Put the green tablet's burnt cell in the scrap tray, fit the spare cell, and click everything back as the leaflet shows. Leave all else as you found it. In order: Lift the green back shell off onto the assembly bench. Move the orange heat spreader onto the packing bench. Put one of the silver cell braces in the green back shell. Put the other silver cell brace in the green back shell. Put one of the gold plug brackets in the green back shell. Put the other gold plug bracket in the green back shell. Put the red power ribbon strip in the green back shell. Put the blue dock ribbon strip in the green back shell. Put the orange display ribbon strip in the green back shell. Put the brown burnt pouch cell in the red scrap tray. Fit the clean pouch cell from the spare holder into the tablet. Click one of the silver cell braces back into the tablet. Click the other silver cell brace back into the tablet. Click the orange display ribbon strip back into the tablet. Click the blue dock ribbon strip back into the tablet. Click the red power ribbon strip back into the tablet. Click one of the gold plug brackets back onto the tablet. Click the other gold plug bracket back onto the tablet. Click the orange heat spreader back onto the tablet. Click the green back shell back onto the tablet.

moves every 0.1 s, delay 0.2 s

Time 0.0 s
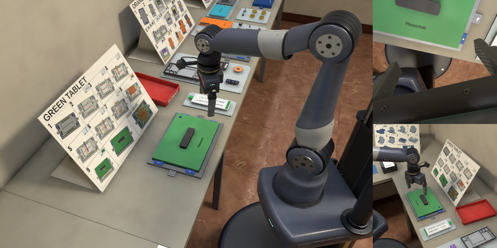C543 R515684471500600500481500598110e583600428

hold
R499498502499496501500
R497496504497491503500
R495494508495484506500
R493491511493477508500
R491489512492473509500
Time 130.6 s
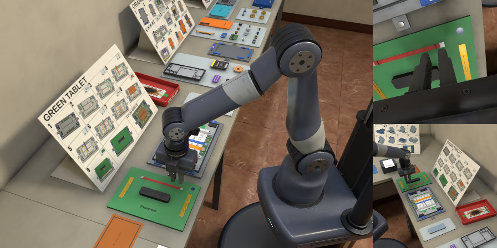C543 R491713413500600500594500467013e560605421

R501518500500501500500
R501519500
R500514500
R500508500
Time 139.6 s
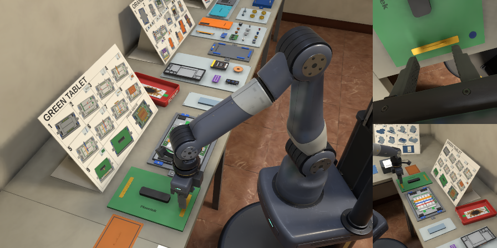C543 R498713397501600500534500594050e563604416

R501509500
R501518500500499501500
R501519500
R501514501
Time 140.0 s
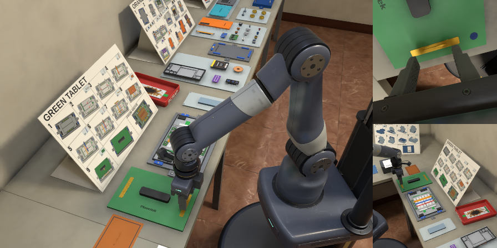C543 R499717397500600500533500594050e561605416

R500508501
R500504500
hold
hold
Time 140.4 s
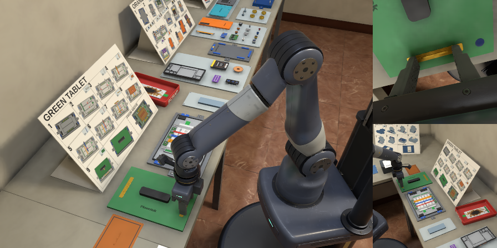C543 R499722397500600500533500594050e558606415

R501500501500500500460
R501500501500500500460
R500500501500500499460
R500500500500500499460
R500499500500500500500
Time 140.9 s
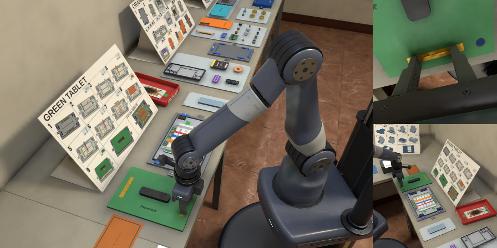C543 R499722397500600500533500594041e558606415

R500495500
R500490501
R500487501
R500487500
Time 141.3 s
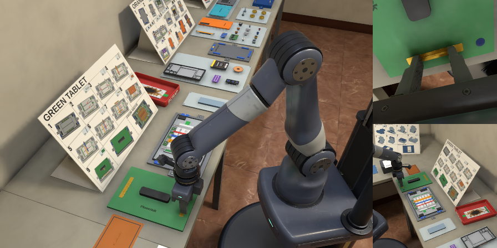C543 R499721397500600500533500594039e559605415

R501491500
hold
hold
hold
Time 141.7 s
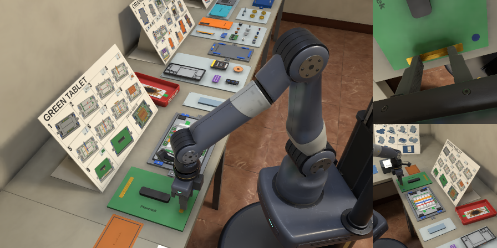C543 R499716397500600500533500594039e561604416

hold
R502493508
R505486518
R509485532
R512488542
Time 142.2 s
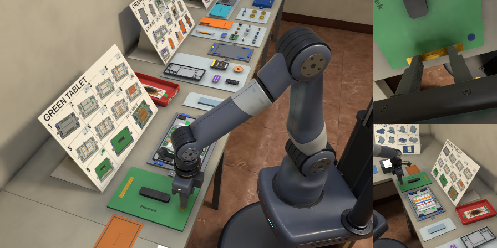C543 R500713401500600500533500594039e564603418

R514493546
R514497548
R514500549
R514500549
